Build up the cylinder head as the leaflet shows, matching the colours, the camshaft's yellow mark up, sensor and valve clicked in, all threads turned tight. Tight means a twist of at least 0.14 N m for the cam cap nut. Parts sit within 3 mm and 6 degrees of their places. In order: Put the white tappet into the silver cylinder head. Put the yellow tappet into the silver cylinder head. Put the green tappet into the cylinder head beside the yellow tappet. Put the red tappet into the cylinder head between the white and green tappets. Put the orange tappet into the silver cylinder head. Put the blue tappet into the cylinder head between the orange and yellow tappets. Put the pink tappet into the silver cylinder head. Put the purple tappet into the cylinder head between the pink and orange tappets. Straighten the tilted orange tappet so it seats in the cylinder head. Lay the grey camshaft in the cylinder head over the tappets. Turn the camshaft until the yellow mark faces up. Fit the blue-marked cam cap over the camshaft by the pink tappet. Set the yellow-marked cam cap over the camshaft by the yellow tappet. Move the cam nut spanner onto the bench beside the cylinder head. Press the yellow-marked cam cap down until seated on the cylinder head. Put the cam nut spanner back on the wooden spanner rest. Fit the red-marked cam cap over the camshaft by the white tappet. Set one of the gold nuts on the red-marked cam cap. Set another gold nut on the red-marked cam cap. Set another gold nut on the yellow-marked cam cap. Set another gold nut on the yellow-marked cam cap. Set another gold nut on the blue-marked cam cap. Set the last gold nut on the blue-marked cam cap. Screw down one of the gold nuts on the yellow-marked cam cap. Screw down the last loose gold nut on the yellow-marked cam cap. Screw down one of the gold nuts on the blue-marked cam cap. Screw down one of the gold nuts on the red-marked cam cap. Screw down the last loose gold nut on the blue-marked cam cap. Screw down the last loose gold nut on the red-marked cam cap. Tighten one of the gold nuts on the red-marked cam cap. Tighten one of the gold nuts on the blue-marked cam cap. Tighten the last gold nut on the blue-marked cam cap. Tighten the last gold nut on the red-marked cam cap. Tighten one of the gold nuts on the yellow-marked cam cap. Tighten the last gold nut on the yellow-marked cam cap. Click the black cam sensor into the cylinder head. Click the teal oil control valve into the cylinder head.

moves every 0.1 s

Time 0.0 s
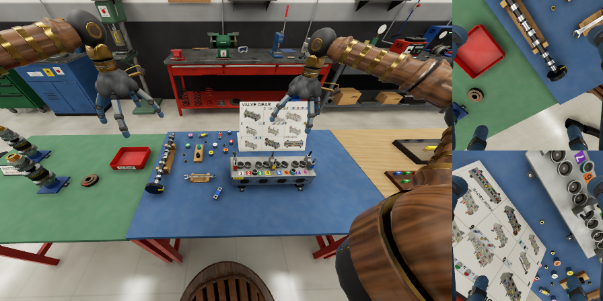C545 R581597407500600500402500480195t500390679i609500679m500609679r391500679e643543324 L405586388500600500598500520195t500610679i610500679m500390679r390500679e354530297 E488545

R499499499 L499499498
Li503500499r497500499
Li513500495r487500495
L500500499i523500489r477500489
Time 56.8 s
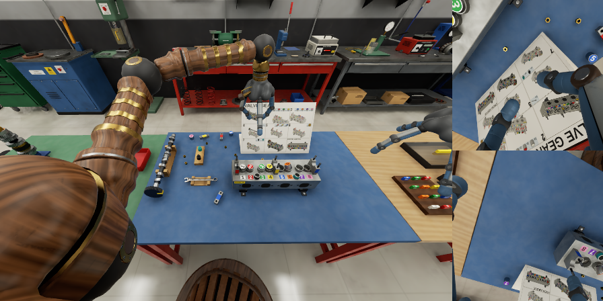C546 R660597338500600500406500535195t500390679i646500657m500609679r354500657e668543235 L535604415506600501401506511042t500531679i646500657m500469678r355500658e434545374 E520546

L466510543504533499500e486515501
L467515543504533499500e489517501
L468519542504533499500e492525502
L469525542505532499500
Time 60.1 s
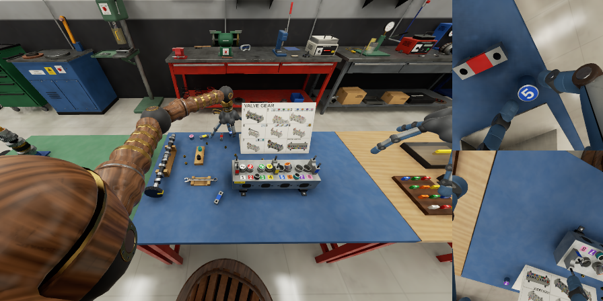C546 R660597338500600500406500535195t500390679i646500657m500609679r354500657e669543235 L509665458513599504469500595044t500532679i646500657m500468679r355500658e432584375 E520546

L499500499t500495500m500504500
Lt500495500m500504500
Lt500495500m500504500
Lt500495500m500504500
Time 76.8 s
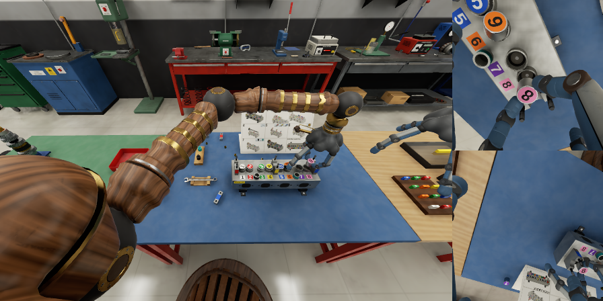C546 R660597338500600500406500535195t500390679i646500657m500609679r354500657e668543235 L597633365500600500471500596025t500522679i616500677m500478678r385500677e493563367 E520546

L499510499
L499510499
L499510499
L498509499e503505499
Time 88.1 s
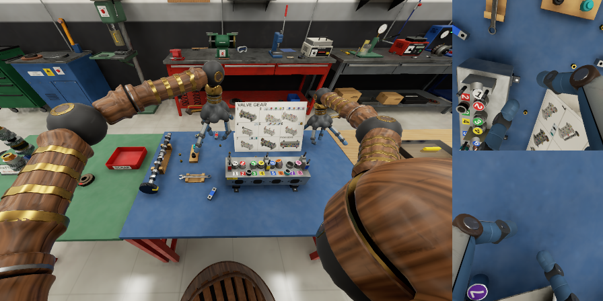C545 R648662435521595476425500434046t500467679i646500657m500533679r356500660e624577349 L489618397500600500416500554042t500531679i646500657m500469679r354500657e408556330 E480545

R507497489
R509498487r498500498e506497496
R510498486e507498494
R511498485r497500497e508501492
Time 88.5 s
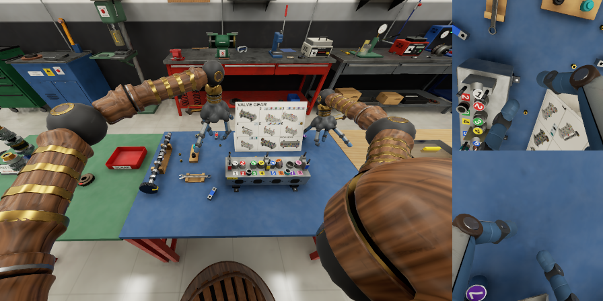C545 R652661431522595476425500434046t500467679i646500657m500533679r357500660e630576344 L489618397500600500416500554042t500531679i646500657m500469679r354500657e408556330 E480545

R511499485
R511499485
R510499486r496500496
R509498488
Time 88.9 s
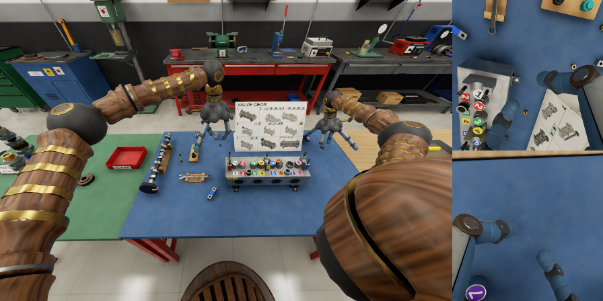C545 R657661425521595476425500434046t500467679i646500657m500533679r356500660e635575338 L489618397500600500416500554042t500531679i646500657m500469679r354500657e408556330 E480545

R507498490r495500495
R504497493r495500495
R500492497r495500494
R498486501r495500494
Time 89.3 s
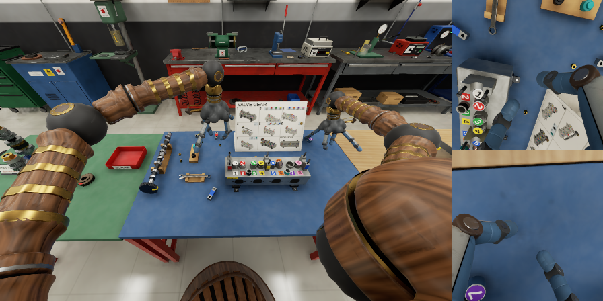C545 R659660423521595476425500434046t500467679i646500657m500533679r355500658e637575336 L489618397500600500416500554042t500531679i646500657m500469679r354500657e408556330 E480545

R497482501r496500495
R497480500501503500500r496500496
R496476503505512500500r497500497e497489506
R493475509508522499500
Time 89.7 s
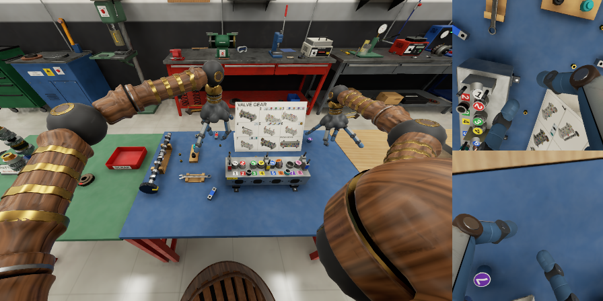C545 R658653424520595477420502441046t500467679i646500657m500533679r355500659e638571336 L489618397500600500416500554042t500531679i646500657m500469679r354500657e408556330 E480545

R489478516511530499500r497500497
R485486520513535499500
R484492522513538500500e491503512
R482498522512539502500r497500497e490505511
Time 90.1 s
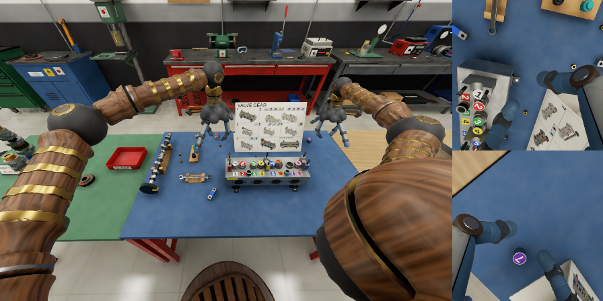C545 R652646433512598487401510489046t500467679i646500657m500533679r356500659e636569338 L489618397500600500416500554042t500531679i646500657m500469679r354500657e408556330 E480545

R480502521511538503500e490510512
R480505518509536503500e491510508
R481510514507531503500
R483511510506524503500
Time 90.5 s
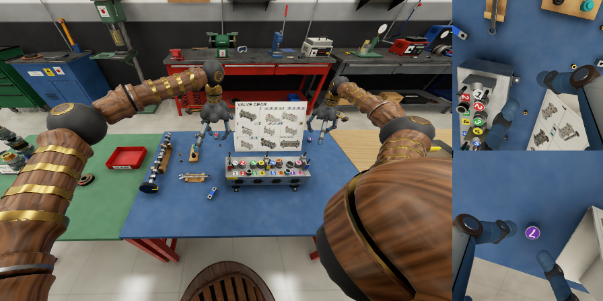C545 R644648442503600496410504543046t500467679i646500657m500533679r356500659e634572340 L489618397500600500416500554042t500531679i646500657m500469679r354500657e408556330 E480545

R488511505504515503500
R494511501502507502500
R498506499501503501500
hold
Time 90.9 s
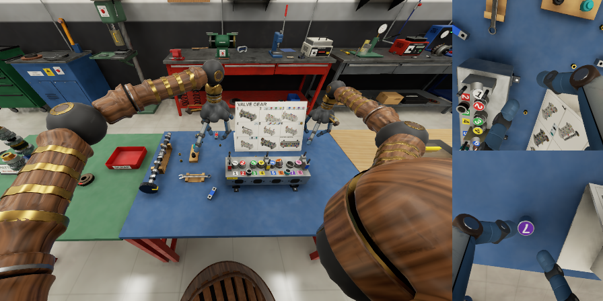C545 R641653444500600500417500556046t500467679i646500657m500533679r356500659e634576340 L489617397500600500416500554042t500531679i646500657m500469679r354500657e408556330 E480545

hold
R500504498
R500511499501499499500
R500519499
